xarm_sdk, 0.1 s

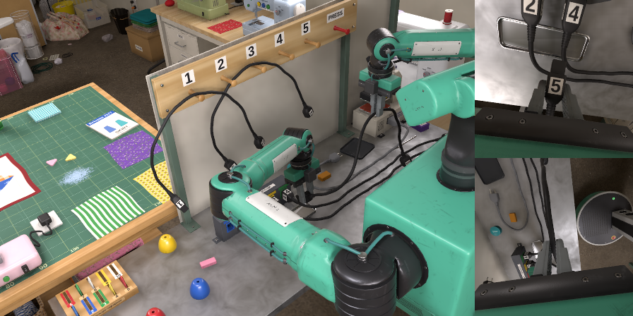R 462 -330 369, 0 -1 -100, -100 6 0, 8. L 555 -123 113, -16 -1 -99, -4 -100 1, 25. Base. Camera -234 718 1127, 65 -48 -59, -65 -75 -10
right.set_servo_cartesian([461.6, -330.0, 369.3, -179.9, -0.3, -93.2])
right.set_gripper_position(63)
left.set_servo_cartesian([555.1, -122.9, 112.7, 179.2, 8.9, -2.5])
left.set_gripper_position(195)
base.move(0.0, 0.0, 0.0)

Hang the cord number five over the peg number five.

right.set_servo_cartesian([459.3, -329.2, 418.6, -179.9, -0.2, -92.9])
right.set_gripper_position(0)
left.set_servo_cartesian([545.3, -141.7, 116.9, 179.7, 14.6, -2.2])
left.set_gripper_position(0)
base.move(-0.2, 0.0, 0.0)
